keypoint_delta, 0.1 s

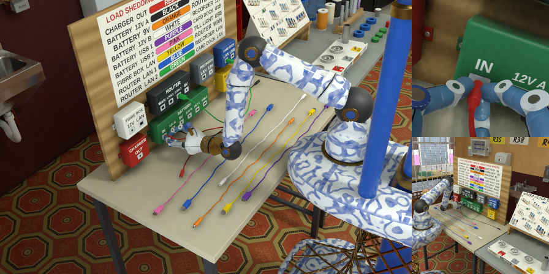R -200 910 1232, -86 11 51, 52 22 83, 4, tips 0 -16 146, 5 5 144, -5 4 143. Base. Camera 975, -5 60 80, 100 8 0

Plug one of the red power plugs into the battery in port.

R492501506496499493504502506t500522488i479486483m520488484 B500500500
